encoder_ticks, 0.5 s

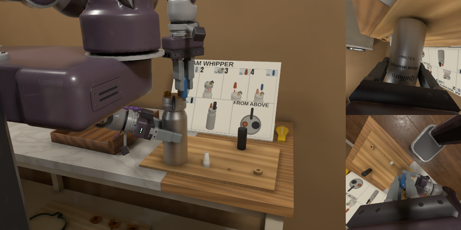R joints 2 4 40 119 -1 17 -54, 324 -201 274, 1 -1 -100, -80 60 -1, 17. L joints -35 83 17 95 -24 -84 -6, 390 -147 108, 47 -81 -33, 86 50 0, 76. Torso joints 872. Base. Camera -362 -435 447, 88 34 -33, 35 -94 -2
2074,2091,2498,3400,2031,2243,1434,17,1655,2991,2241,3132,1777,1089,1976,76,872,0,0,2048

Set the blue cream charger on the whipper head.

1947,2148,2428,3292,2054,2366,1191,0,1656,2990,2241,3133,1776,1090,1976,66,872,0,0,2048
